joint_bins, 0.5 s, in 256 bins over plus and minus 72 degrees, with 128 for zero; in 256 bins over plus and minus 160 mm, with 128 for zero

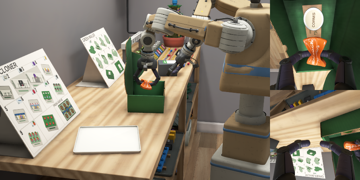R joints 113 4 -120 118 -70 -23 117, 431 -131 909, 55 -4 -84, 8 100 0, 24, tips 0 -20 130, 0 20 130. L joints 99 -9 -111 52 -67 18 -2, 487 25 885, 9 -13 -99, 92 39 3, 18, tips 0 17 130, 0 -17 132. Torso joints 476. Base. Camera -320 1594 1409, 46 -84 -29, -88 -48 0

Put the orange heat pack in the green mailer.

128 128 128 128 128 128 128 48 128 128 128 128 128 128 117 126 122 121 136 124 125 5 128 128 128 128 128 128 128 128 128 128
